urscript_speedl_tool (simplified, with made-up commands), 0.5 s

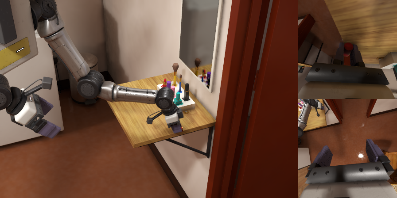R -270 697 866, 62 74 28, 37 4 -93, 94. L 135 1156 1384, 34 94 0, -1 0 100, 21. Base. Camera 2016, 0 58 81, 100 -1 0

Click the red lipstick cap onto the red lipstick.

right: speedl(in_tool([0.000, 0.000, 0.000, 0.00, 0.00, 0.00]), a=5)
right: rq_move(0)
left: speedl(in_tool([-0.039, 0.054, -0.126, 0.23, -0.13, -0.68]), a=5)
left: rq_move(226)
set_base([0.000, 0.000, 0.000])
